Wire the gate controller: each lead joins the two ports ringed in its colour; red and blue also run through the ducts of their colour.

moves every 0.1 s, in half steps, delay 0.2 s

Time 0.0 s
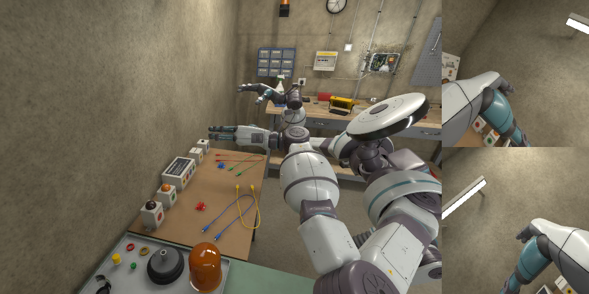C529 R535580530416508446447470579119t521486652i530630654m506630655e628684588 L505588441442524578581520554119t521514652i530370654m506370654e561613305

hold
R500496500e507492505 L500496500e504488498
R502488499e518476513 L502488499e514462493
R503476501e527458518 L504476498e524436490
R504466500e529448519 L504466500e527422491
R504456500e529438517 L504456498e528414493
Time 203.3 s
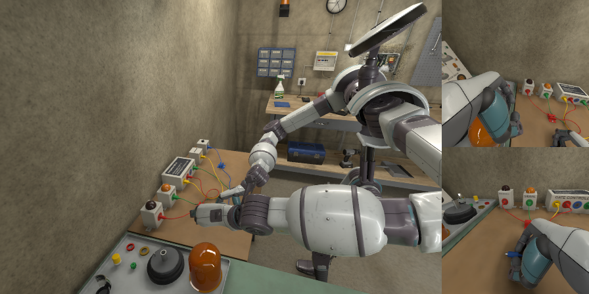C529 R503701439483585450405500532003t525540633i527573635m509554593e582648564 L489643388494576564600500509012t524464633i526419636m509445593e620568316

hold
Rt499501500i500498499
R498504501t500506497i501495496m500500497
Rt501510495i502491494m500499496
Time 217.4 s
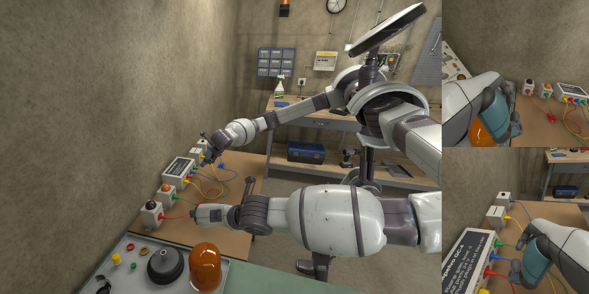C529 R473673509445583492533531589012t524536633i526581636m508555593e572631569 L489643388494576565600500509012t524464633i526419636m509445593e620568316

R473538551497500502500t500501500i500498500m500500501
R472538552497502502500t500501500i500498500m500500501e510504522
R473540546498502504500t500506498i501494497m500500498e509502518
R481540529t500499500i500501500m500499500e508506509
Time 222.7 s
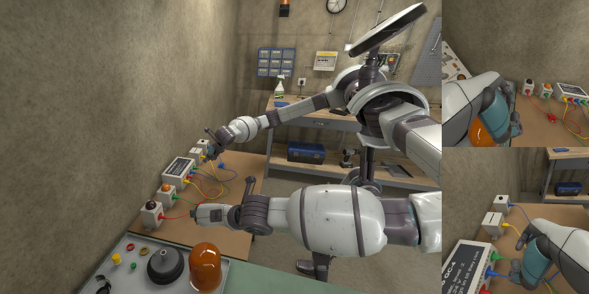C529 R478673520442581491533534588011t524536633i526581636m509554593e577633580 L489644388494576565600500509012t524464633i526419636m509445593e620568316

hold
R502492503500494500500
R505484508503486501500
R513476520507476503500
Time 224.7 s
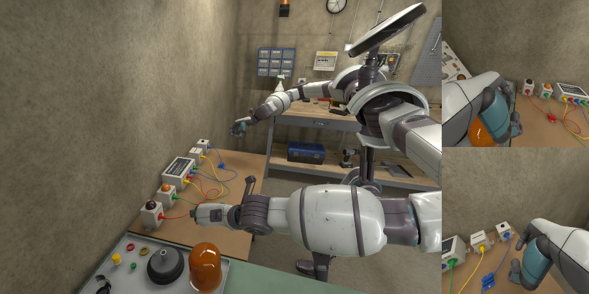C529 R521661575455579459441508580011t524536633i526581636m509554593e653602651 L489643388494576565600500509012t524464633i526419636m509445593e620568316

R526502540502464511500
R514500525501472509500
R506502513501480504500
R499500506499490503500
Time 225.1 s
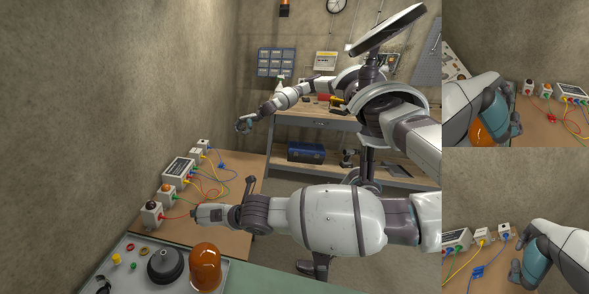C529 R529660585461577450422501563011t524536633i526581636m509554593e669593654 L489643388494576565600500509012t524464633i526419636m509445593e620568316

hold
R498500501
hold
hold
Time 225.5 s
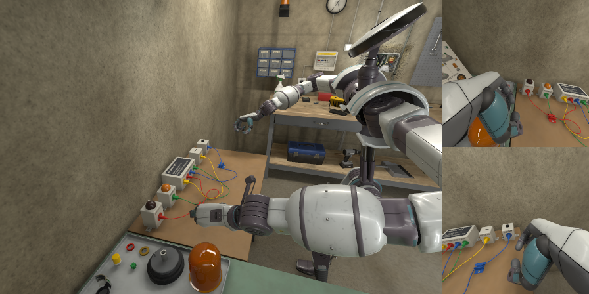C529 R530660586463577448418500557011t524536633i526581636m509554593e670592654 L489643388494576564600500509012t524464633i526419636m509445593e620568316

hold
hold
hold
hold
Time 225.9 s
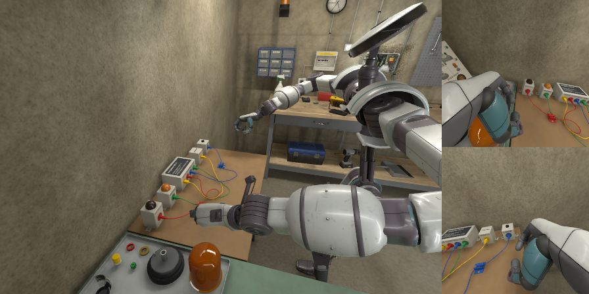C529 R530661586463577448418500557011t524536633i526581636m509554593e670593654 L489643388494576564600500509012t524464633i526419636m509445593e620568316

hold
hold
hold
hold
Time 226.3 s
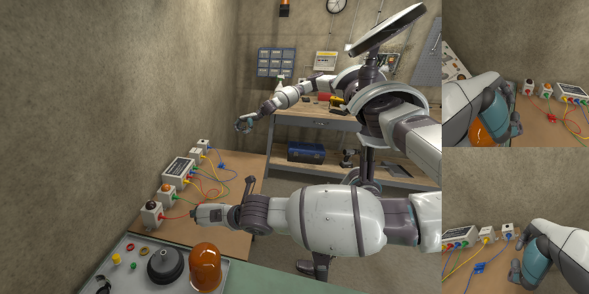C529 R530661586463577448418500557011t524536633i526581636m509554593e670593654 L489643388494576564600500509012t524464633i526419636m509445593e620568316

done
